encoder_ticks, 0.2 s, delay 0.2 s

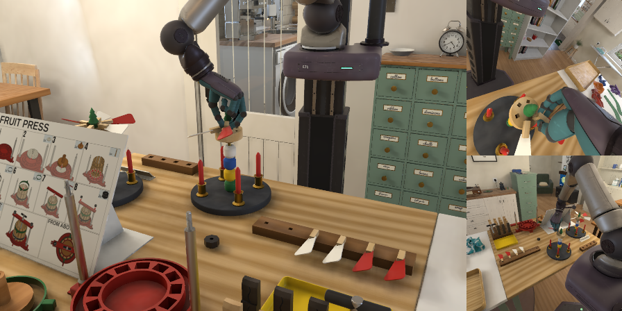R joints 20 53 -14 80 -148 -80 26, 477 -170 223, -2 -6 -100, -33 94 -5, 7, tips 15 37 122, 23 60 125, 7 59 124, -10 43 55, -22 42 51. Torso joints 841. Base. Camera 1442 182 537, -88 -31 -36, -32 95 -3
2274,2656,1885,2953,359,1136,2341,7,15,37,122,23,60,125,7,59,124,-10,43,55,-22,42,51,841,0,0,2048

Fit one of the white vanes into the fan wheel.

2248,2674,1857,2950,365,1132,2300,0,16,48,119,22,54,123,6,52,122,-10,42,56,-22,42,50,841,0,0,2048
